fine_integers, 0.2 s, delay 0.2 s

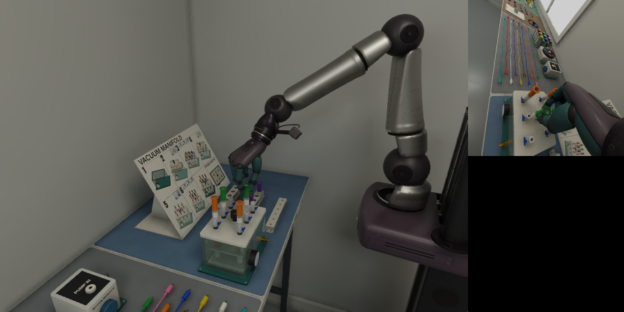R 440 247 232, 1 3 -100, 48 88 3, 2, tips 18 35 124, 16 58 125, 6 45 63, -10 43 56, -22 42 51. Base. Camera 112 912 643, 44 -81 -39, -88 -48 -1
43994,24667,23246,7738,30435,462,169,1784,3485,12403,1583,5790,12519,629,4518,6298,-975,4337,5552,-2218,4193,5111,0,0,0

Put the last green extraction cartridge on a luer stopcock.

43657,25387,22851,7735,30457,450,0,2037,6426,11057,2113,3009,11084,624,4514,6280,-981,4272,5570,-2188,4198,5125,-7,4,0
